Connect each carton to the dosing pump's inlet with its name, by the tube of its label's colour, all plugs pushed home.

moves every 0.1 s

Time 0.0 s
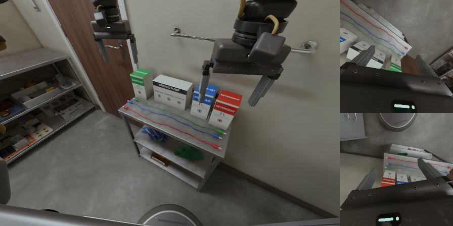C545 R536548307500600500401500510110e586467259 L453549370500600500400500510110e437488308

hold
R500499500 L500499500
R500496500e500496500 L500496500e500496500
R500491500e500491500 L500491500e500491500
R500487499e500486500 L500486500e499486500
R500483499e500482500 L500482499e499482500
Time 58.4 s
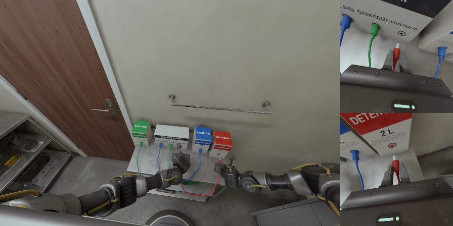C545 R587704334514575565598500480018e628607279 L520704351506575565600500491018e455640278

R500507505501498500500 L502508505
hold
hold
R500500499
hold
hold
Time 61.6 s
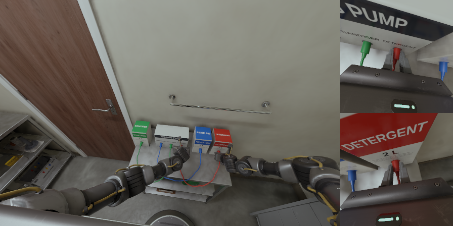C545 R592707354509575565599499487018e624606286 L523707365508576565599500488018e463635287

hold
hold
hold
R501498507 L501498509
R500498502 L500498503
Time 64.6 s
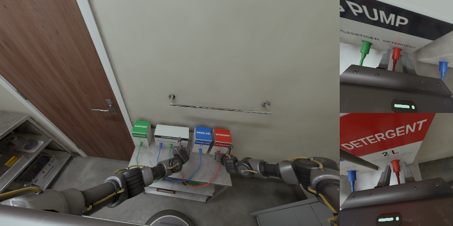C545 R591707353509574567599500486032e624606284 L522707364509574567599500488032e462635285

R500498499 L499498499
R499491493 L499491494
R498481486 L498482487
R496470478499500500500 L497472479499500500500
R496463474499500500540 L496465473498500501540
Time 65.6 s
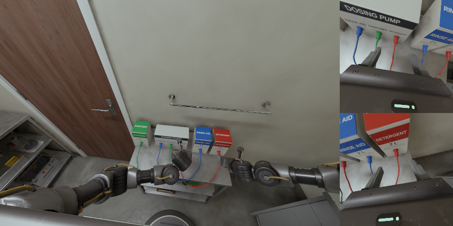C545 R589682332509577563599500486080e641593275 L520682343508578562599499488080e445637288

R497486484 L497486485498500501500
R498493492 L499493492
Re501497501
R500500500
L500499500
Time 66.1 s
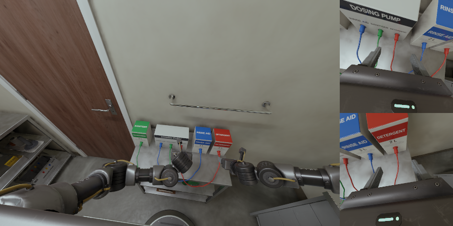C545 R588679329509578562599500486080e642590274 L519679340508579561599500488080e444635291

hold
hold
hold
hold
hold
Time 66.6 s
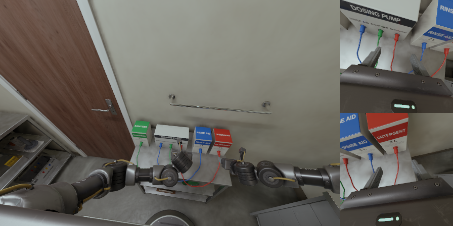C545 R588679329509578562599500486080e642590274 L519679340508579561599500488080e444635292

hold
hold
hold
hold
hold
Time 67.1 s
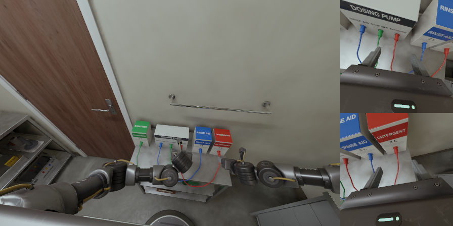C545 R588679329509578562599500486080e643590274 L520679340508579561599500488080e444635291

done
